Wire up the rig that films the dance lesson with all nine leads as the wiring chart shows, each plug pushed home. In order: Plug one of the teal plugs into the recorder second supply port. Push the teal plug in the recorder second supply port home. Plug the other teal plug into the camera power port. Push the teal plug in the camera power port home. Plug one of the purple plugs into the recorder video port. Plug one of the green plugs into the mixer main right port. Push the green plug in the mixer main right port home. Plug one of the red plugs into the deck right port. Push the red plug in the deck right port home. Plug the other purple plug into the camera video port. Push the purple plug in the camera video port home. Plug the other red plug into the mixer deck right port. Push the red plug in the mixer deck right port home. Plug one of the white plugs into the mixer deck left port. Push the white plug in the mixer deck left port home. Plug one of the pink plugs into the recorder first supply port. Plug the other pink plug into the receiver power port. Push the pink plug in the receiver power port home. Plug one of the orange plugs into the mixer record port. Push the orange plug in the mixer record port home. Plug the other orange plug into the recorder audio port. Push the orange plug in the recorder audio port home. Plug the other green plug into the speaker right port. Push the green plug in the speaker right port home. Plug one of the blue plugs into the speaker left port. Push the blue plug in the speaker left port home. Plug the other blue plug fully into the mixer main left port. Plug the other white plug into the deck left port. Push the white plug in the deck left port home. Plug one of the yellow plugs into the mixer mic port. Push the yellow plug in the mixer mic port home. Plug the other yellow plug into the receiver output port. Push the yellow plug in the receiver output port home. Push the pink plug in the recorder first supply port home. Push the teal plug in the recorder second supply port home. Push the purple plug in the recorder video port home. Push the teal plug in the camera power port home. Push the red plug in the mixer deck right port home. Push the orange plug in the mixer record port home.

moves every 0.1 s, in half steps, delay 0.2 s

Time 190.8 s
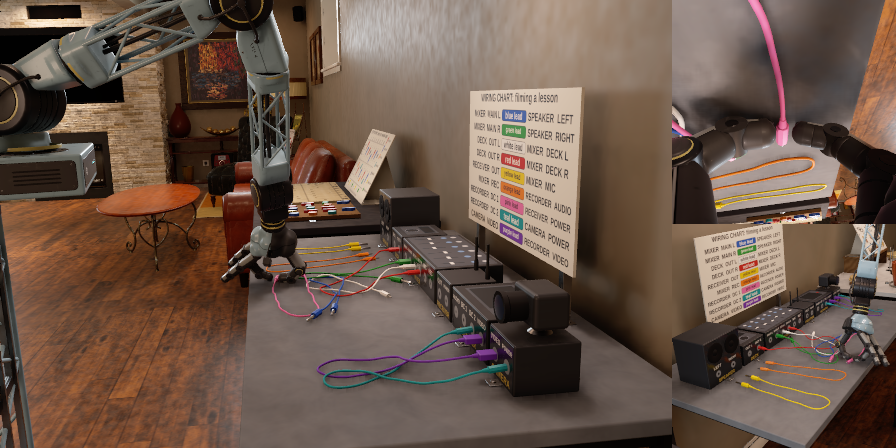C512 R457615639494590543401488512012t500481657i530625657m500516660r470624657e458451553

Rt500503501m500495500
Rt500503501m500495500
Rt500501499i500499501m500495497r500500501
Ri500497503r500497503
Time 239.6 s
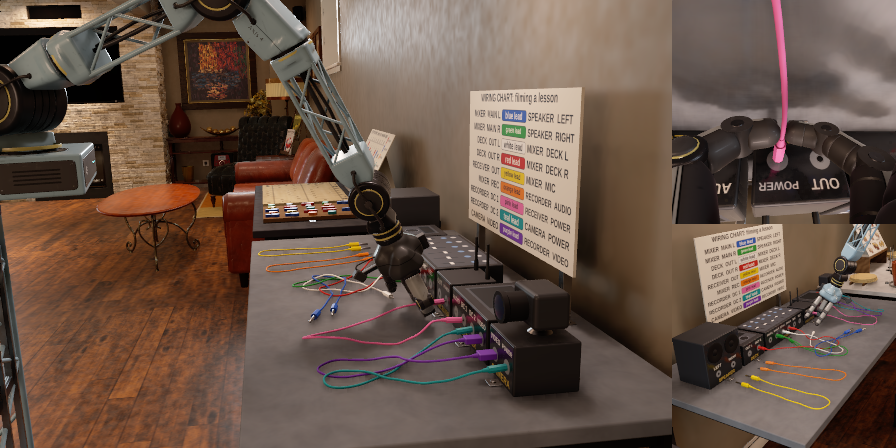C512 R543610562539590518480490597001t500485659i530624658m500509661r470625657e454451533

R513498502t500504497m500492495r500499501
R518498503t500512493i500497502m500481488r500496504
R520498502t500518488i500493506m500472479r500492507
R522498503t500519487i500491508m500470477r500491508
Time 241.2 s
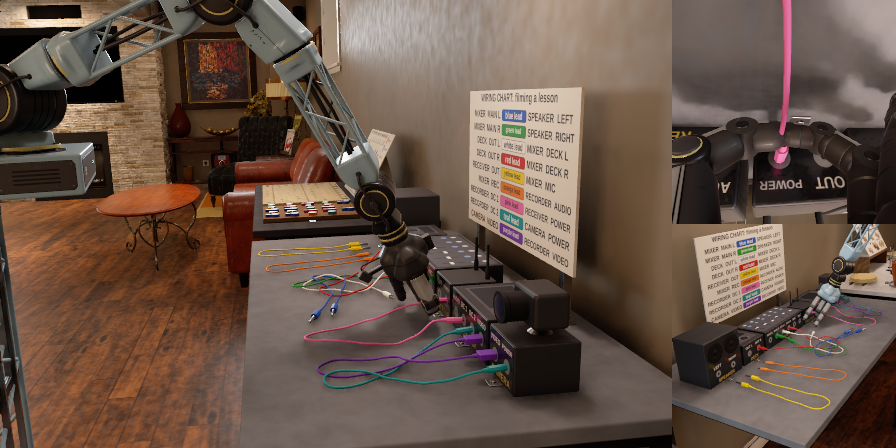C512 R545610562540590518480490597000t500490654i530605672m500506657r470607671e455452533

R502494501t500491503i500512491m500509501r500515488
R502492501t500487504m500516503
R500488500t500487504i500508494m500517503r500511490
R496484499t500491502i500510491r500506495
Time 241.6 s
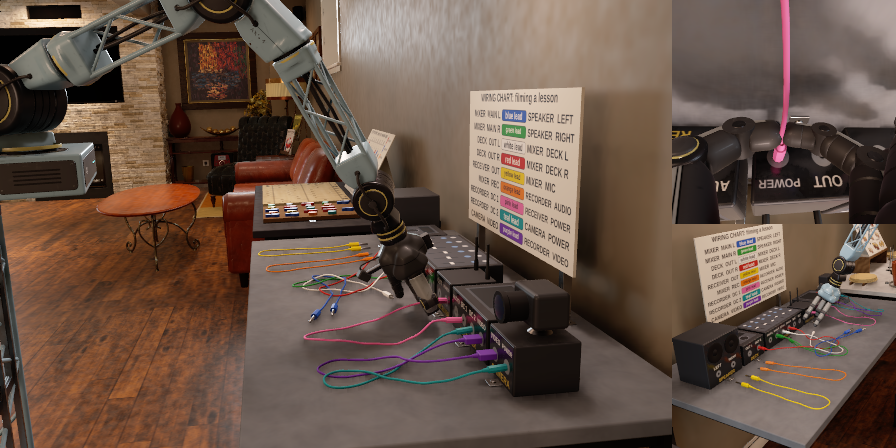C512 R545609562540590518480490597006t500483657i530615665m500512658r470619662e455451533

R491476499t500497500m500504500
R490468503
R487450525500498500500m500499500
R482436553500496500500m500499500
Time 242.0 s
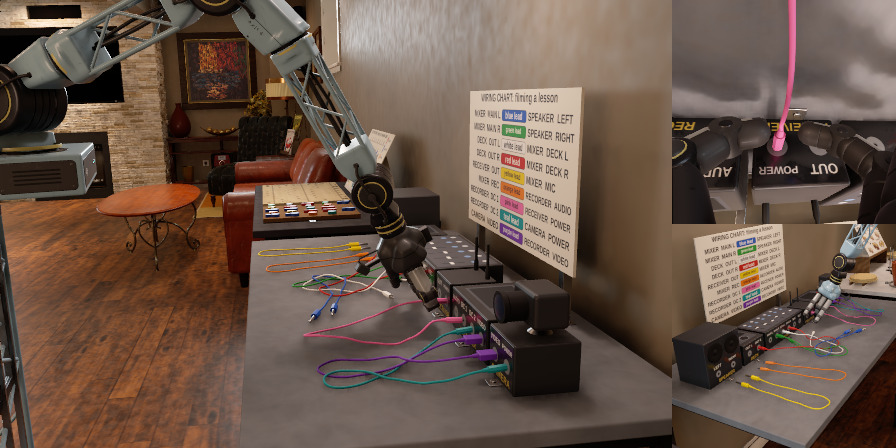C512 R544605562540590518480490597024t500476658i530620661m500523660r470625657e453447534

R476440586500492500500i500505496
R476456608502490501500
R477478620500490503500
R477492623499490502500i500504496
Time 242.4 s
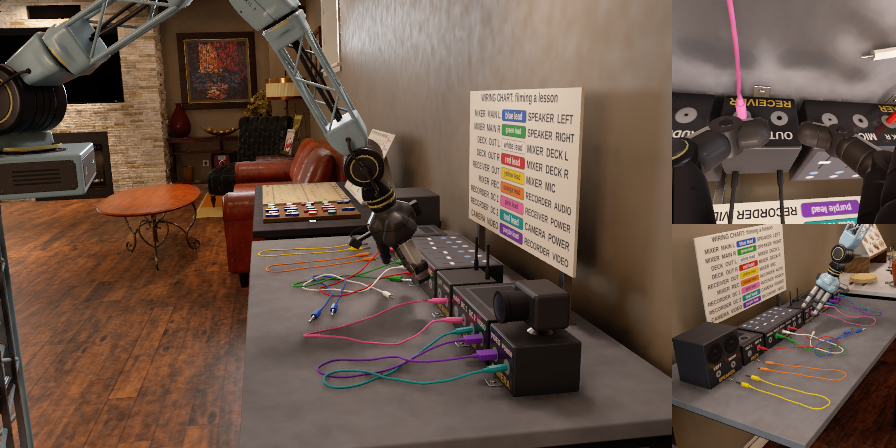C512 R539593578539590520475489596023t500476658i530621660m500522660r470625657e450436543

R476500628500490500500
R476500625500490500500
R475500622502488501500i500504496
R475500626502488501500i500503497
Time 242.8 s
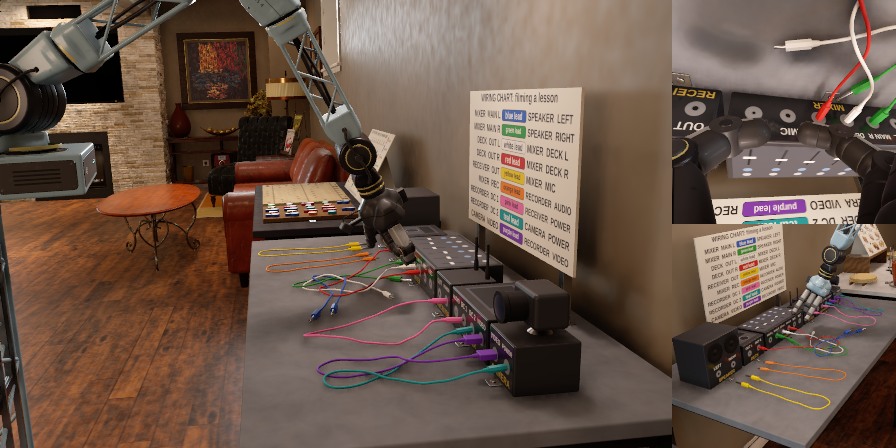C512 R534592604537590523468489594023t500476658i530622660m500522660r470625657e450433562

R476500625500490500500
R476500625500490500500
R474500624500490500500
R474500624500490500500i500503497
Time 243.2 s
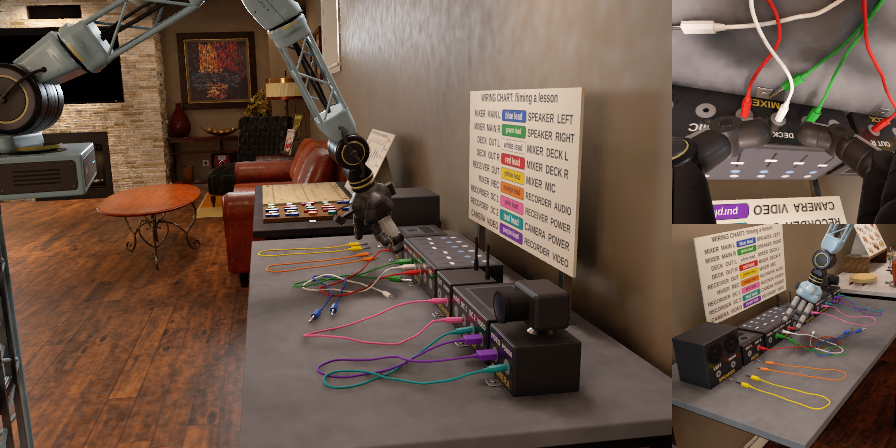C512 R529592631535590526461489591023t500476658i530621660m500522660r470625657e450434580

R476498625500490500500
R476500625500490500500e483512586
R478506619501490498500i500503497e484518582
R477518609503490500500e488526577
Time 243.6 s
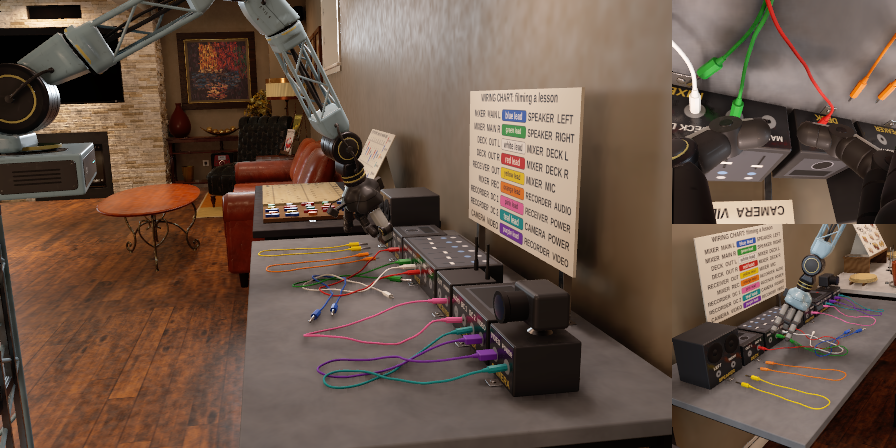C512 R524592657532590529454489588023t500476658i530620661m500522660r470625657e447436598

R481534594502492501500i500503497e496538565
R485546577500492500500i500503497
R490548556i500503497
R491538540501496498500i500503497
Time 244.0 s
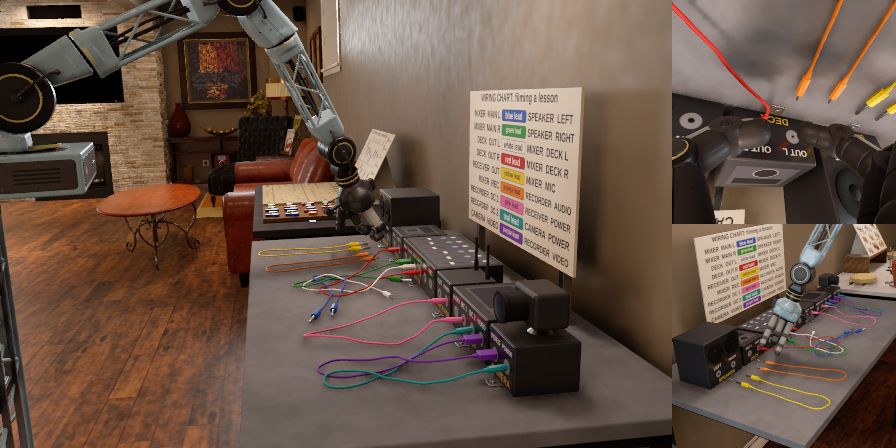C512 R519599678530590531449488585023t500476658i530618663m500522660r470625657e445443613

R494520523
Ri500505496
hold
hold
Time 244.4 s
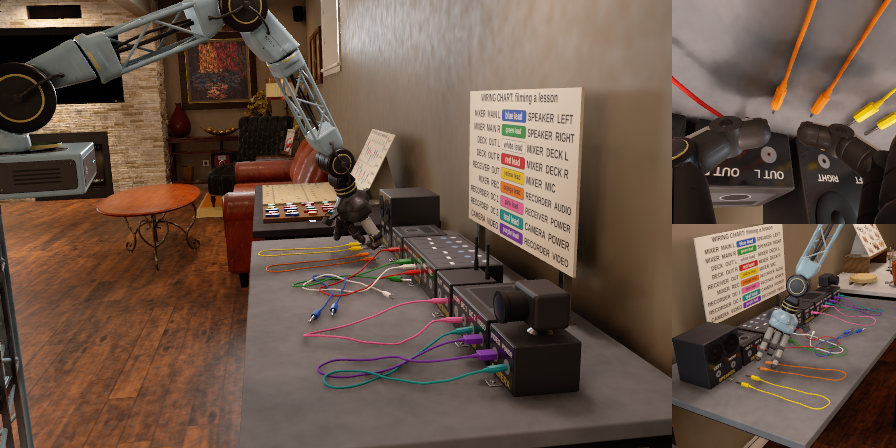C512 R518604683530590532447488584023t500476658i530616664m500522660r470625657e446448617

R498514503500514500500i500505496
R495530507500526500500i500504496
R490536510500532500500
R493532507500530500500i500504496
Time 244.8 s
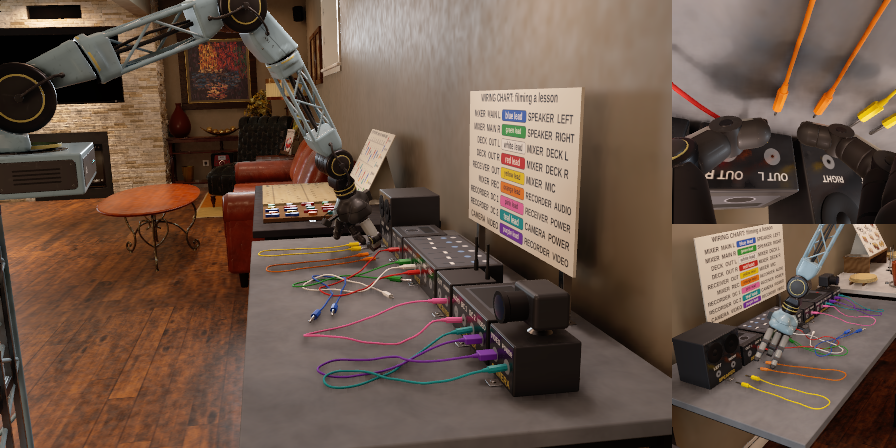C512 R518607684532590529455488588022t500476658i530622660m500522660r470625657e443450623

R495528504498522499500i500503497
R499526502
R499522502500504497500
R500518497i500503497
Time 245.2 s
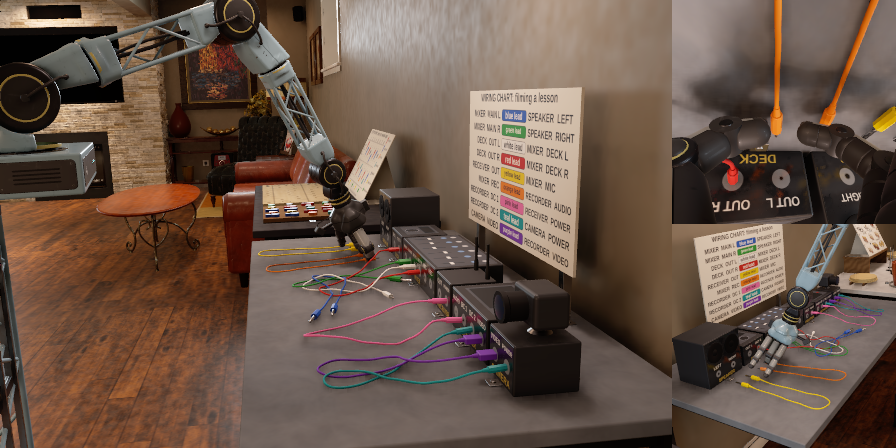C512 R517614685536590523469488594023t500476658i530620661m500522660r470625657e438455634

R498510499500500500500
Ri500503497
Ri500503497
Ri500503497
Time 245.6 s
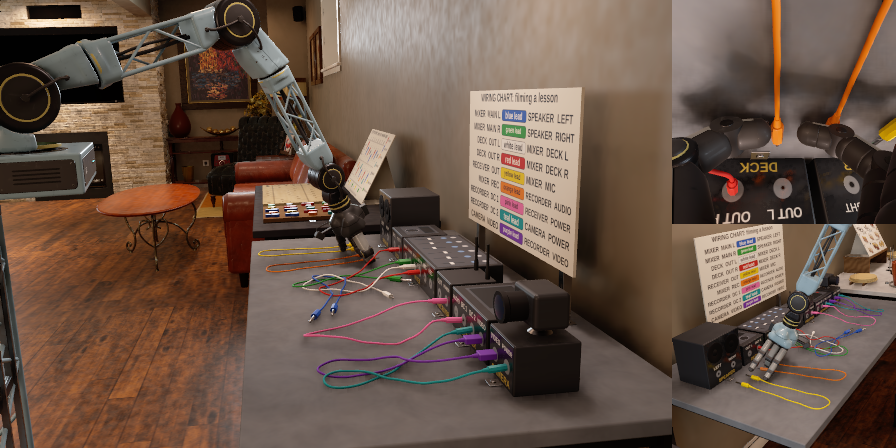C512 R517615685537590523470488595022t500477657i530619662m500522660r470625657e438456635

Ri500506494
R498504499t500502501m500496500
R500504497t500504501m500495500
R501502496m500495500
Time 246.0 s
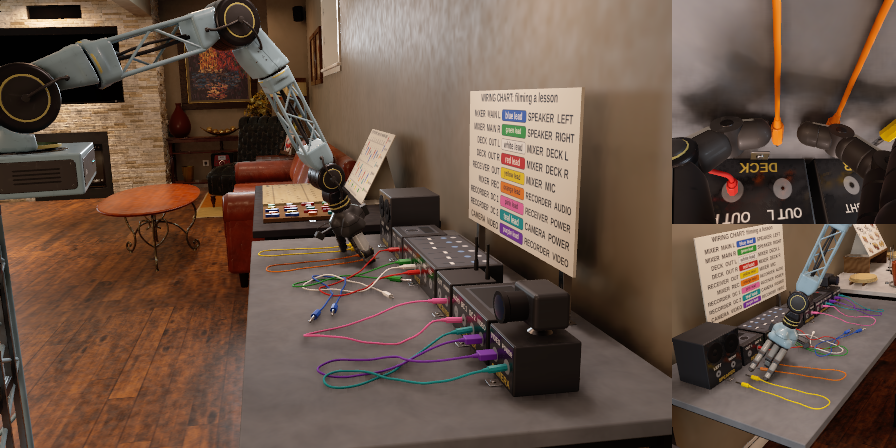C512 R517615685537590523470488595021t500477657i530618662m500521660r470625657e438456635

R500502497t500503501m500495500
Rt500503501m500495500
Rm500495500
Rt500503500m500495500
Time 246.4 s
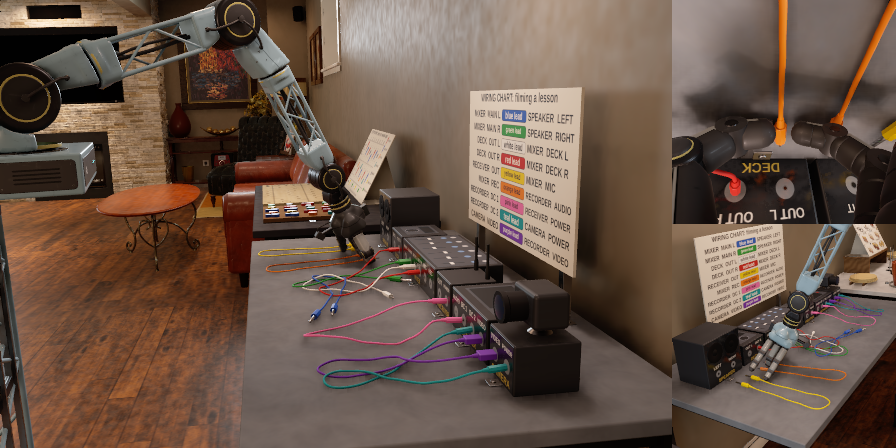C512 R517615684537590523470488595011t500481658i530619662m500515660r470625657e439456635

Rt500504500m500495500
Rt500504500m500495500
Rt500502499i500505495m500495497
R499500502i500504497r500498502
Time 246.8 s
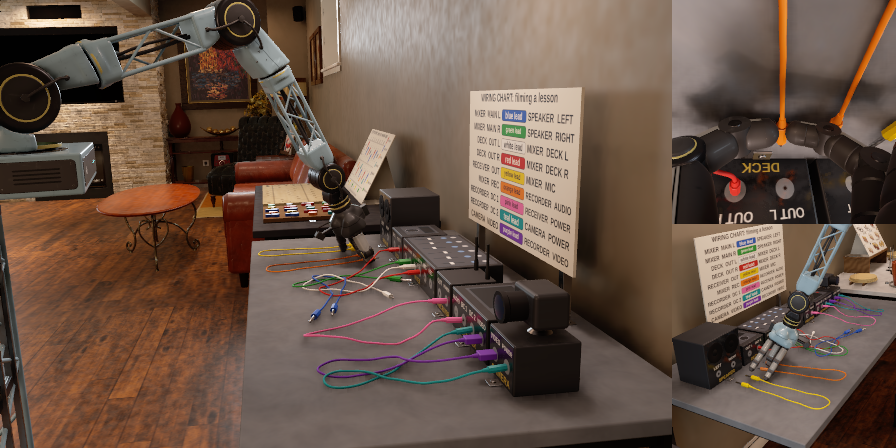C512 R517615684537590523470488595004t500483658i530619662m500511661r470625657e439456634

R499494502t500502498i500503498m500494496r500497503
R500486500t500505498i500501499m500492496r500496504
R500480497i500498501m500492496r500496503
R500478497t500506497i500497502m500491495r500495504
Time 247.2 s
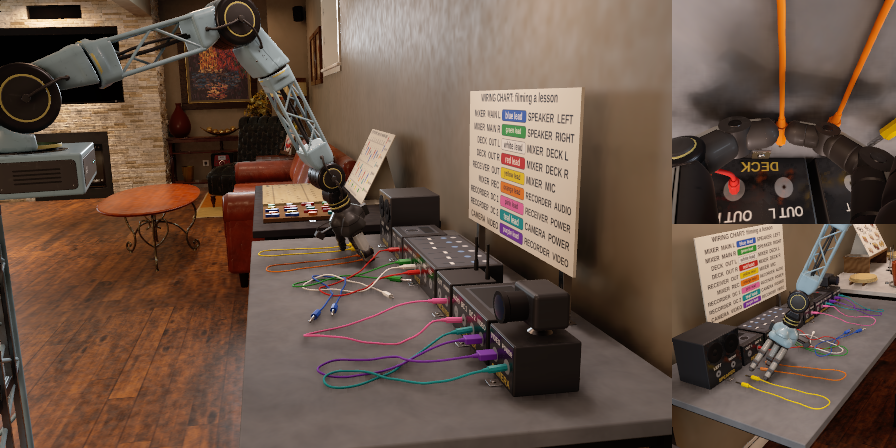C512 R517614684537590523470488595004t500483658i530620661m500511660r470622659e438455634

R500476500i500498502m500490494r500496503
R502478501t500507496i500499500m500489494r500498501
Ri500500499m500488493r500499501
Rt500508496i500498501
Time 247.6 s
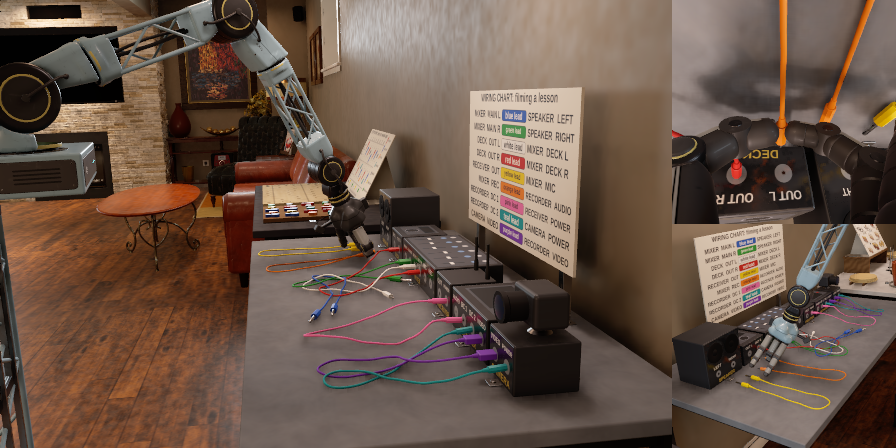C512 R517609684537590523470488595004t500483658i530614666m500511661r470612667e437451633

Rt500508495i500492505m500487492r500501499
Rt500509495m500486492r500499500
R501488491i500492505r500498501
R503470475500502500500i500492505m500485491r500494503
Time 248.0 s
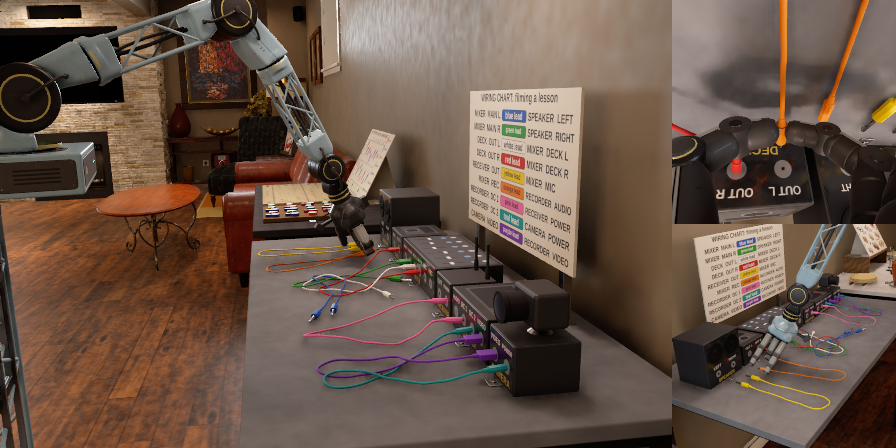C512 R517609684537590523470488595004t500483658i530608670m500511661r470611668e437451633

R505450455i500492504r500492505
R506438436498502499500
R507442420497504500500t500510494i500496502m500483490r500492504
R506460409497506500500t500511493i500497501m500482489r500495502
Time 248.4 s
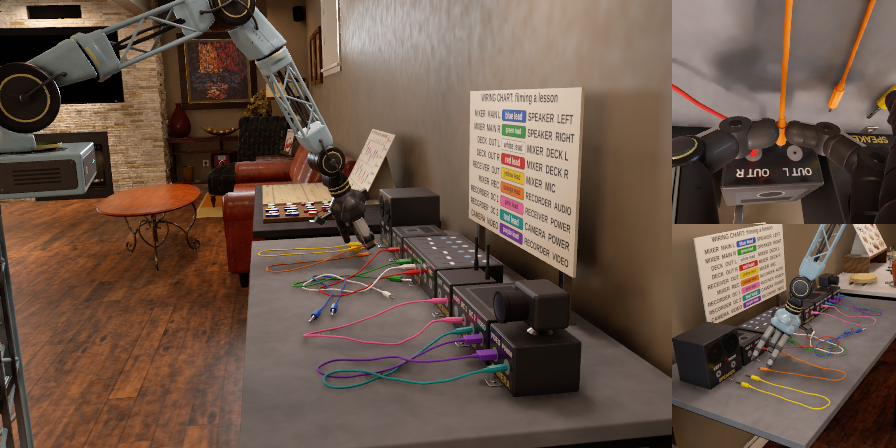C512 R518600675538590522471488595004t500483658i530599675m500511661r470604672e437442627

R504480397t500512493i500499501m500481488
R500494395497504500500t500513492i500501499m500480487r500499500
R500498395497506500500i500501499
R500500395497506500500i500499500r500498501
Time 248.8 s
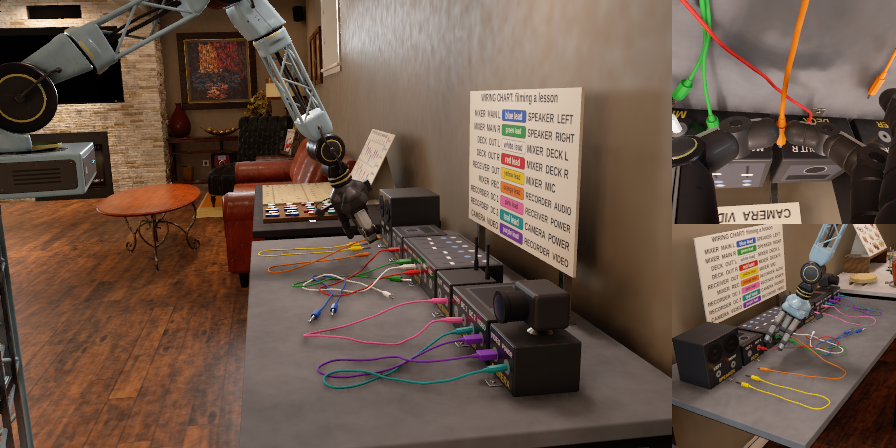C512 R519595655539590520474490596004t500483658i530597675m500511661r470599674e439433614

R502500396497506500500t500510494i500497501m500484491r500496502
R501500394
R500500395497504500500
R501500394497506500500
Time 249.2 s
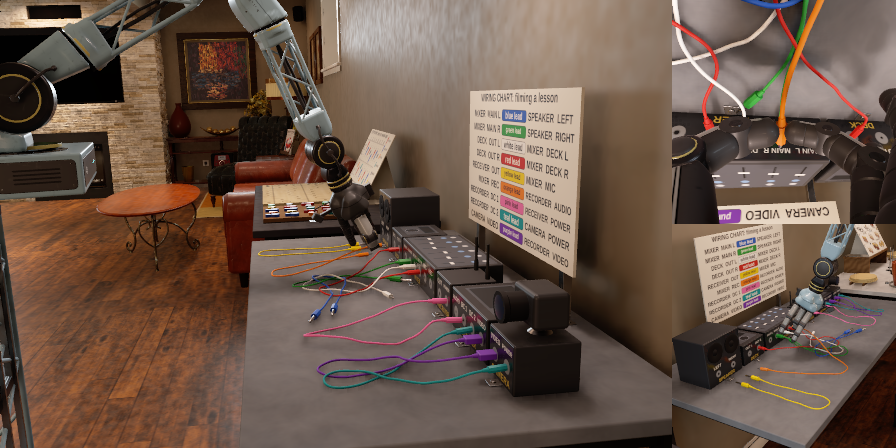C512 R519595633540590517478492597004t500483658i530595676m500511661r470596676e443430600

R501502398497506500500
R502506399e514496422
R513512409498504499500e518508425
R523524418498506499500e524522438
